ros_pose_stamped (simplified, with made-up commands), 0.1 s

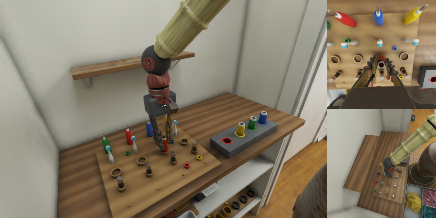R 574 243 69, -1 0 -100, -19 -98 0, 23. Base. Camera 220 510 432, 70 -54 -47, -64 -76 -7
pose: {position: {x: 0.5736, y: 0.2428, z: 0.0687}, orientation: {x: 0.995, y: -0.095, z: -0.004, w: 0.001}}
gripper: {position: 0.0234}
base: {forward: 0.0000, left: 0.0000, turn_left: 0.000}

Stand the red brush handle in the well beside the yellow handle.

pose: {position: {x: 0.5740, y: 0.2435, z: 0.0796}, orientation: {x: 0.995, y: -0.095, z: -0.004, w: 0.002}}
gripper: {position: 0.0000}
base: {forward: 0.0000, left: 0.0001, turn_left: 0.000}
